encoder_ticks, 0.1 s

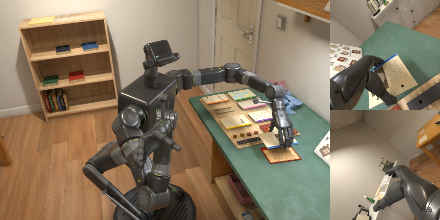R joints 60 33 -3 137 127 113 -84, 381 -480 390, 78 -62 4, -62 -78 0, 96, tips 15 -12 123, 21 106 124, 4 106 125, -13 107 122, -28 104 102. L joints 99 44 -88 79 104 -55 -22, 621 180 69, 1 -4 -100, -60 80 -4, 96, tips 15 18 120, 21 -111 122, 4 -110 124, -13 -111 120, -28 -103 103. Torso joints 180. Base. Camera 758 -1066 955, -44 74 -51, 88 48 -6
2735,2420,2015,3608,3498,3334,1090,96,15,-12,123,21,106,124,4,106,125,-13,107,122,-28,104,102,3177,2550,1051,2946,3234,1418,1796,96,15,18,120,21,-111,122,4,-110,124,-13,-111,120,-28,-103,103,180,0,0,2048

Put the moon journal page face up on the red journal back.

2737,2420,2015,3609,3499,3335,1089,96,15,-12,123,21,106,124,4,106,125,-13,107,122,-28,104,102,3176,2498,1053,2876,3246,1419,1769,96,15,15,120,21,-107,124,4,-109,123,-12,-111,120,-28,-103,104,180,0,0,2048
